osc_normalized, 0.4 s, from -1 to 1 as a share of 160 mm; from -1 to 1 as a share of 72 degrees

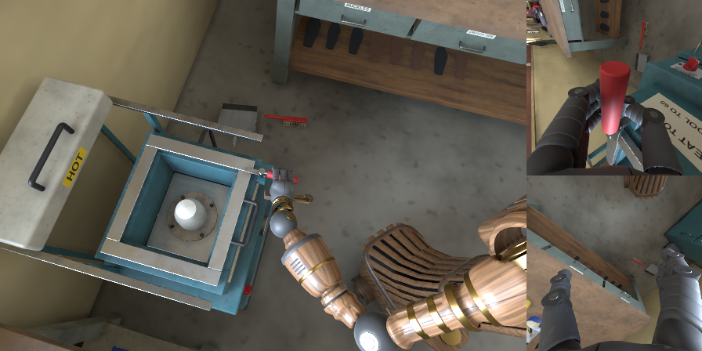R 439 -371 1298, 0 0 -100, 0 100 0, 126, tips 0 -75 145, 23 74 147, 0 74 147, -23 74 147. L 566 447 931, 71 -41 -57, -41 41 -81, 0, tips 0 4 142, 23 3 142, 0 -8 147, -23 -5 146. Camera 290 682 1962, 27 -17 -95, -49 -87 1

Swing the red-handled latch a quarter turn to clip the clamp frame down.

[-0.007, -0.002, 0.003, 0.000, 0.000, 0.001, -1.00, 0.000, 0.000, 0.000, 0.000, 0.000, 0.000, 0.000, 0.000, 0.000, 0.000, 0.000, 0.000, -0.047, -0.120, 0.001, 0.000, 0.000, 0.001, 0.89, 0.000, 0.083, 0.018, 0.000, -0.067, 0.013, 0.000, -0.070, 0.012, 0.000, -0.070, 0.010]
